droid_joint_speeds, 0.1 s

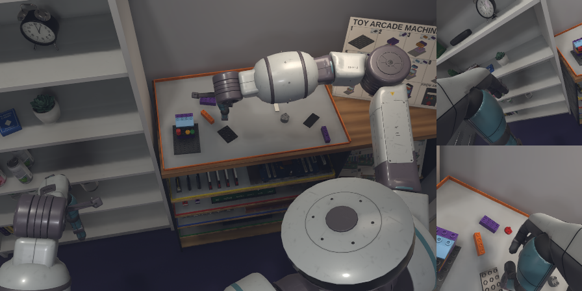R joints 149 33 -106 105 77 -92 104, 773 -92 99, -10 1 -100, 82 -57 -9, 8, tips 24 38 133, 26 78 135, 9 55 93. L joints 52 91 22 120 91 -90 31, 561 473 274, 0 0 -100, -100 0 0, 119, tips 21 14 152, 30 -130 154, 6 -130 154. Torso joints 270. Camera 28 340 1183, 49 -26 -83, -47 -88 0

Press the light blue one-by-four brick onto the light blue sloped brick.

[0.06, 0.47, -0.09, 0.17, -0.23, 0.27, -0.68, 0.93, 0.000, 0.000, 0.000, 0.000, 0.000, 0.000, 0.000, 0.000, 0.000, 0.00, 0.01, 0.00, -0.01, 0.01, 0.00, 0.00, 0.00, 0.000, 0.000, 0.000, 0.000, 0.000, 0.000, 0.000, 0.000, 0.000, -0.004]
